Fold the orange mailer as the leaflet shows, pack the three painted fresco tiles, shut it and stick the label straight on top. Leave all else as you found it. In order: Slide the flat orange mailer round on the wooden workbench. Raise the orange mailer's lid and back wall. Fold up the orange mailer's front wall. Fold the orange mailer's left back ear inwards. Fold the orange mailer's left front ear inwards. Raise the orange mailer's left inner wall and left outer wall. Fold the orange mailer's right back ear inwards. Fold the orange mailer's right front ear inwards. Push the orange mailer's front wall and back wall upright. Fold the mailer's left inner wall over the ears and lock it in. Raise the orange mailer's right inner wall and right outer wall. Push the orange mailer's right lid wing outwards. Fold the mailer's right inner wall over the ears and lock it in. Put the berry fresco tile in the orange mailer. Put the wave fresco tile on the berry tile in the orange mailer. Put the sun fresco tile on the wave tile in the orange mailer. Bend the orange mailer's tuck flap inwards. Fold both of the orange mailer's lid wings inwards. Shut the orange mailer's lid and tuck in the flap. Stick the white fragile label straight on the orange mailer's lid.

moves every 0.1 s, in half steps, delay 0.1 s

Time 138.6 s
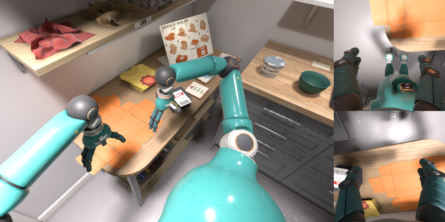C550 R503660370500600500429500429126t500425646i512574647m488574647e570615403 L451650325500600500571500570126t500575645i512426647m488426647e418604258

hold
R500496500 L500496500
R500486500e494506506 L500486500e492508509
R501472498e490504508 L501472498e488506514
R500460500502500501500e489492505 L500460500502500501500e492492512
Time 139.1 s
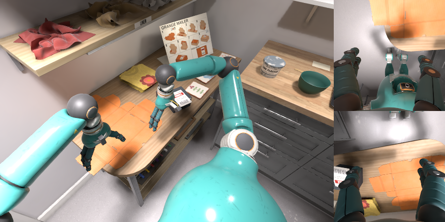C550 R503658370500600500429500429126t500425646i512574647m488574647e569615404 L451648325500600500571500570126t500575645i512426647m488426647e417605259

R500450500e491482503 L500450500e498482511
R500448500e491476499 L501448498e501476510
R500454500e494474498 L501454498e502476508
R500462500e498472499 L500462500e502474504
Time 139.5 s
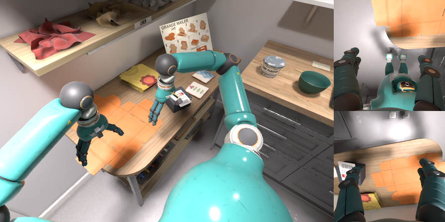C550 R503646370500600500429500429126t500425646i512574647m488574647e567611404 L452636324499600501571500570126t500575645i512426647m488426647e416601261

R503462499e499470497 L500462500e503468502
R503454499502500501500e501466496 L501454498501500503500e506464502
R500456500e502464494 L501456498e506466502
R500460500e500466493 L501460498e506466499
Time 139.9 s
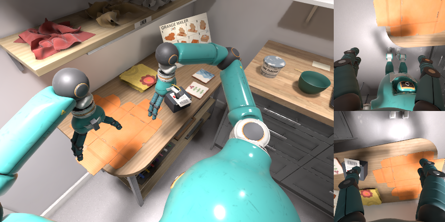C550 R504637370499600501429500429126t500425646i512574647m488574647e567605404 L452627324498600502571500570126t500575645i512426647m488426647e417595262

R500456500e503462492 L500456500e509460497
R500464500e504466491 L500464500e508464496
R501464498e504466491 L501464498e509466497
R501460498e505464489 L500460500e512464493
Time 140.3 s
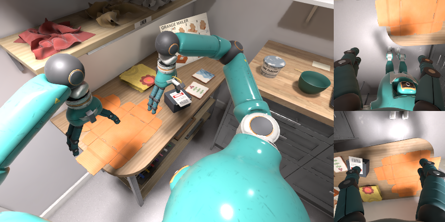C550 R504628370499600501429500429126t500425646i512574647m488574647e567597402 L452618324498600502571500570126t500575645i512426647m488426647e419587261

R500468500e505472489 L500468500e511470495
R499472502e504474486 L499472502e513472494
R499476502e509472482 L498476503498500499500e518470491
R499492502498500499500e504488486 L496492502e513486494
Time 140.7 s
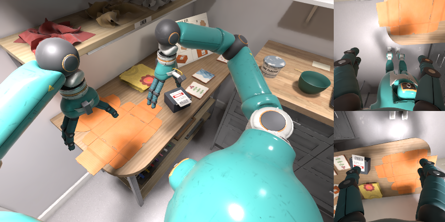C550 R504620370499600501429500429126t500425646i512574647m488574647e568590399 L452610324498600502571500570126t500575645i512426647m488426647e421579260

R498506503497500498500e496508495 L498506503498500499500e503506502
Re493514503 L498510503
L499498502500500500500
hold
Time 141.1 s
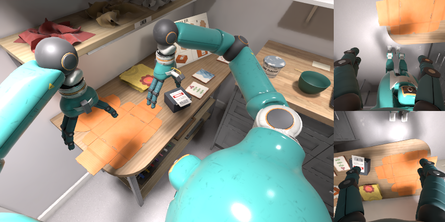C550 R503622370501600499430500429126t500425646i512574647m488574647e568590398 L451612325500600500571500570126t500575645i512426647m488426647e423579260

L502494497
hold
L502502501499500497500
L509504501500502493500
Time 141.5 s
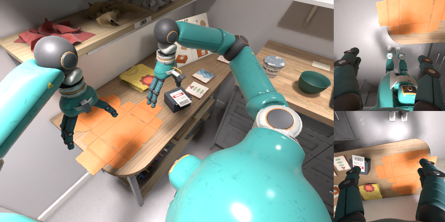C550 R503621370500600500429500429126t500425646i512574647m488574647e568590398 L451611325499600500571500570126t500575645i512426647m488426647e423579260

L521508502502504487500e497502493
L532510502504504479500e496506492
L541512503505504472500e493514493
L550514505505504465500e491520492
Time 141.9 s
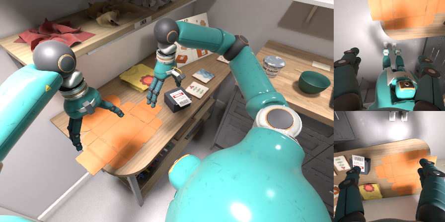C550 R503621370500600500429500429126t500425646i512574647m488574647e568590398 L457613325512599502572490568126t500575645i512426647m488426647e422580259

L560510504505502457500e491522489
R500498500 L569502505506500451500e490524486
L573496506507498447500e489528483
L575484507507496440500e489530483
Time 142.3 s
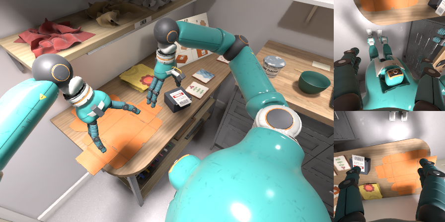C550 R503621370500600500429500429126t500425646i512574647m488574647e568590398 L472615326544590505565464567126t500575645i512426647m488426647e420585257

L573470510506490434500e489532481
L567458516505484428500e488538478
L553444521501478426500e489538473
L536434529498472424500e490538472
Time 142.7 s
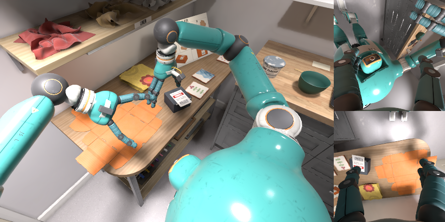C550 R503621370500600500429500429126t500425646i512574647m488574647e568590398 L488606329581557513533436570126t500575645i512426647m488426647e418592253

L514430536495466422500e491540470
L489430545490460421500e491540467
L462438556484454424500e493540467
L437458561478450425500e495542465
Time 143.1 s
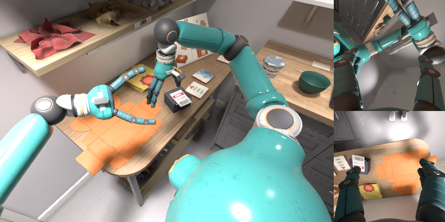C550 R503621370500600500429500429126t500425646i512574647m488574647e568589398 L489590339593506537475439575126t500575645i512426647m488426647e416600247

L416476564471446428500e497538462
L396510565462446431500e497540464
L386536559457446435500e498536463
L386570549450448438500e501536462
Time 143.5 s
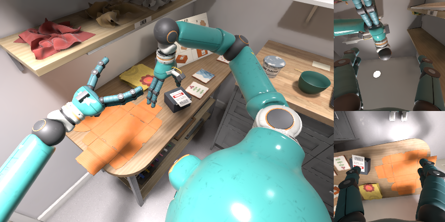C550 R503621370500600500429500429126t500425646i512574647m488574647e568590398 L468587354565477572424485563126t500575645i512426647m488426647e415608239

L390598535444450443500e504532462
L401620515441454448500
L417642498437460453500
L436650481436466455500e505522465
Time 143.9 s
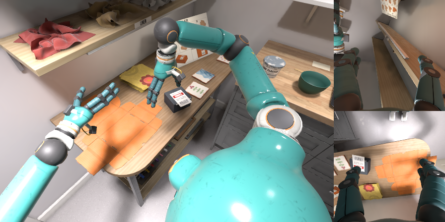C550 R503621370500600500430500429126t500425646i512574647m488574647e568589398 L445611360527495596413540527126t500575645i512426647m488426647e416615231

L454650464436472459500e505522467
L476648450436478462500e507518468
L493636438440484464500e507512471
L508622431445488468500e506510473
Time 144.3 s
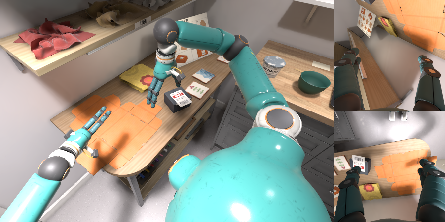C550 R503620370500600500429500429126t500425646i512574647m488574647e568590398 L436644351513535593428568484126t500575645i512426647m488426647e417620223

L519610428448492470500e506512477
L524590432453496473500e504508479
L526570436460498478500e504504483
L527558441467500481500e504506486
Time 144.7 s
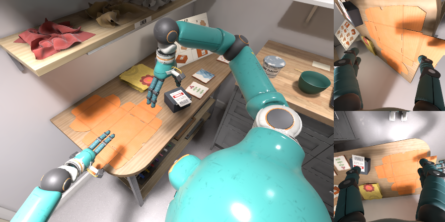C550 R503621370500600500429500429126t500425646i512574647m488574647e568589398 L441667335520564575445570455126t500575645i512426647m488426647e418622218

L525544452473500482500e503504488
L520528463480502487500e503502492
L512518475486502493500e501502496
L506508487492500497500
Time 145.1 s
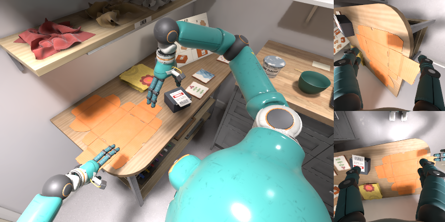C550 R503621370500600500429500429126t500425646i512574647m488574647e568589398 L446676326527573563452567443126t500575645i512426647m488426647e419623215

hold
hold
hold
hold
R487514513502502504500e508488498 L491490511t500499500i500501500m500501500
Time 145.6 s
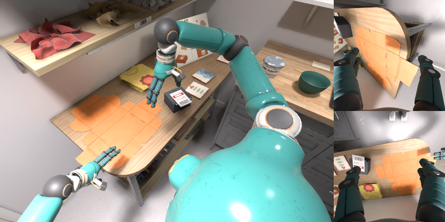C550 R503621370500600500429500429126t500425646i512574647m488574647e568590398 L446677324528575560453566441126t500575645i512426647m488426647e419623215

R472528527506502509500e513484499 L479478520t500488504i500509503m500509503
R468534534507502512500e510496499 L476474522t500497500i500503500m500503500
R468536534507502512500 L478476522t500494502i500505502m500505502
R467532531508502513500 L477472523t500478504i500517504m500517504
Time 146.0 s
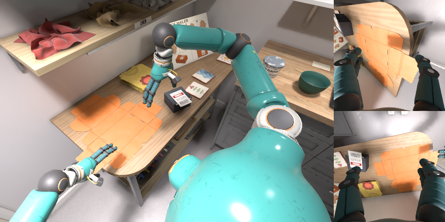C550 R499626375495600503429498430126t500425646i512574647m488574647e570588398 L443674327529575560453566441120t500568648i512431648m488431648e418622217

R467536531507502512500 L478478522t500499499i500502499m500502499
R469532532507502512500 L476480522t500505496i500497497m500497497
R469534532508502513500 L476484522t500508495i500497496m500497496
R469534532507502514500 L478486522t500500498i500500498m500500498
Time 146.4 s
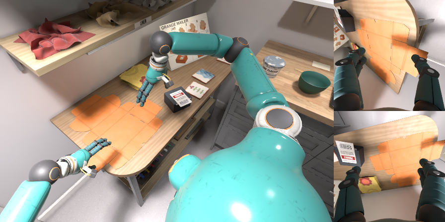C550 R491633382486599508428495431126t500425646i512574647m488574647e570592398 L438668332528575560453566441110t500563648i512437648m488437648e418621222

R469534532506502513500 L478490522t500495499i500503499m500503499
R467534531507502512500 L477494523t500493500i500505500m500505500
R467534531508502513500 L476498522t500496500i500505500m500505500
R469534532508502513500 L476500522t500498500i500505500m500505500
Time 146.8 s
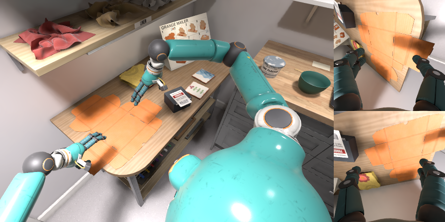C550 R484640389477596513427492432126t500425646i512574647m488574647e569597399 L433666337529575560453566441105t500561645i512439646m488439646e417622226

R470532530508502513500 L477502520t500495500i500505500m500505500
R470534530507502512500 L477504520t500498500i500505500m500505500
R469534532507502512500 L477506523t500495500i500505500m500505500
R469534532507502512500 L477506523t500498500i500505500m500505500
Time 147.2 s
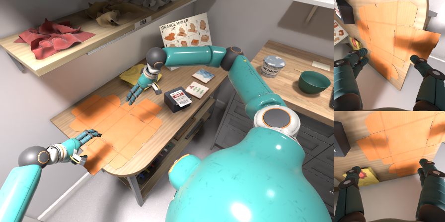C550 R476648396468593518427489432126t500425646i512574647m488574647e569602399 L428667341529575560453566441094t500556645i512445646m488445646e417623231

R470534530508502513500 L477508520t500494500i500506500m500506500
R471536529508502513500e496520499 L477510520t500492500i500506500m500506500
R471538529507502512500e494520498 L477512523t500494500i500505500m500505500
R471538529507502512500 L476512522t500495500i500502500m500502500
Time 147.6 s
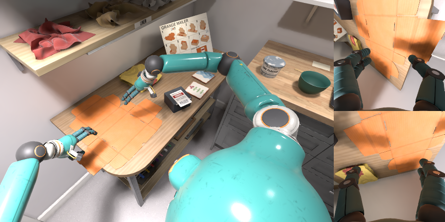C550 R469655402461589524427486433126t500425646i512574647m488574647e567608399 L423668346529575560453566441082t500551645i512452646m488452646e417625237

R472540527507502512500 L477512520t500490500i500511500m500511500
R473542525505502511500 L478516522t500501500i500504500m500504500
R476544525505502511500 L476518522t500497500i500505500m500505500
R476544525506502509500 L476522522t500496500i500503500m500503500
